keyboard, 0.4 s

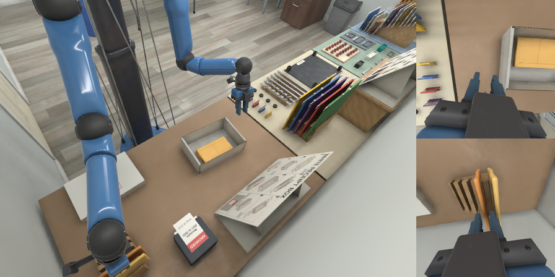R -217 741 73, -16 98 -13, 64 0 -77, 20. L 221 782 737, 13 95 -28, -90 0 -43, 28. Base. Camera 914, 6 81 58, 100 -7 0

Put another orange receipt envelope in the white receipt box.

R> d1 f23 x19
